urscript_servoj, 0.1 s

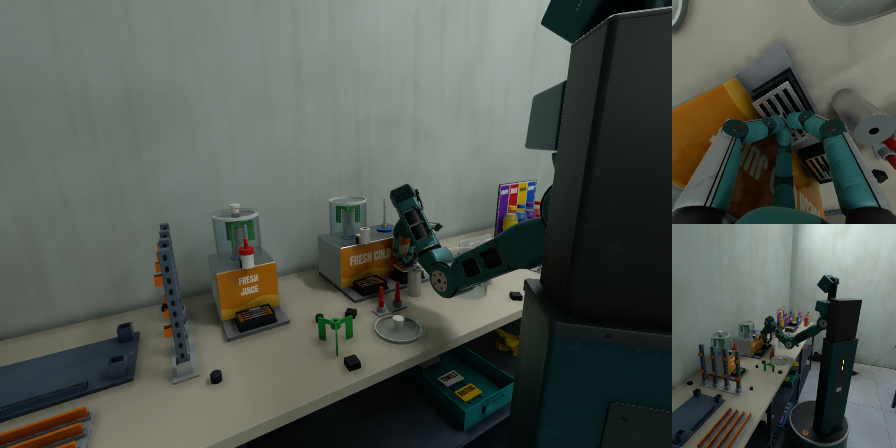R joints -44 45 95 -36 -108 -140, 491 315 73, 6 4 -100, -96 27 -4, 1, tips 0 -8 150, 10 6 152, -6 3 151. Torso joints 489. Base. Camera -503 233 452, 92 30 -24, 30 -95 -4
servoj([-0.7766, 0.7770, 1.6532, -0.6365, -1.8880, -2.4461])
rq_move(254)
set_thumb([0.000, -0.008, 0.150])
set_index([0.010, 0.006, 0.152])
set_middle([-0.006, 0.003, 0.151])
set_torso([0.489])
set_base([0.000, 0.000, 0.0000])

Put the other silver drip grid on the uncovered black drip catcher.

servoj([-0.7739, 0.7773, 1.6507, -0.6298, -1.8876, -2.4436])
rq_move(255)
set_thumb([0.000, 0.001, 0.146])
set_index([-0.007, -0.004, 0.142])
set_middle([0.008, -0.005, 0.142])
